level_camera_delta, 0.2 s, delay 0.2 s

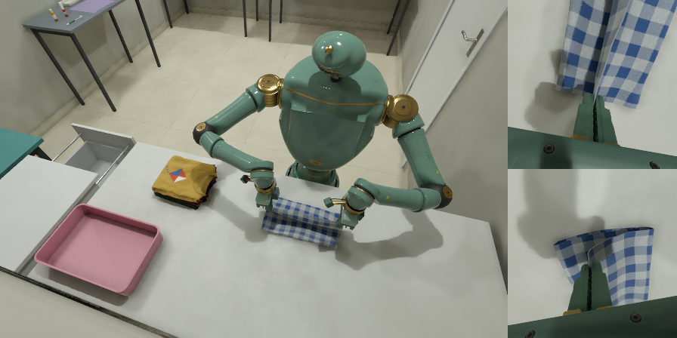R 31 878 514, 13 99 -7, 28 3 96, 2. L 282 878 440, -14 99 1, 29 3 96, 2. Base. Camera 964, -3 78 63, 100 3 0

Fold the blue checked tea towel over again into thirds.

R500500501500500500498 L500500501500500500499 B502500500
